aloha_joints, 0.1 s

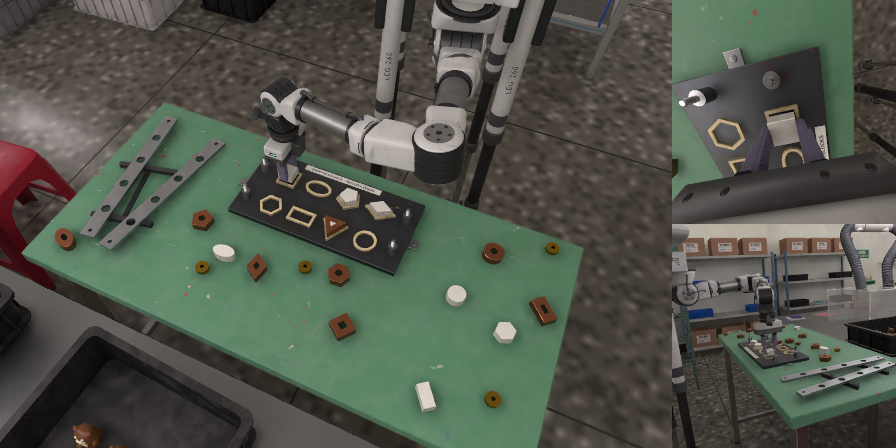R joints -2 95 97 122 -91 -82 -16, 451 -350 49, 0 0 -100, -97 25 0, 34. Torso joints 616. Base. Camera 1272 -88 1023, -57 -10 -81, -18 98 0
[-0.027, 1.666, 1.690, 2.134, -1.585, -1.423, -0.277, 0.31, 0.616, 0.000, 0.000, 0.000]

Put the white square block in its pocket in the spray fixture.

[-0.025, 1.659, 1.700, 2.133, -1.573, -1.418, -0.278, 0.00, 0.616, 0.000, 0.000, 0.000]
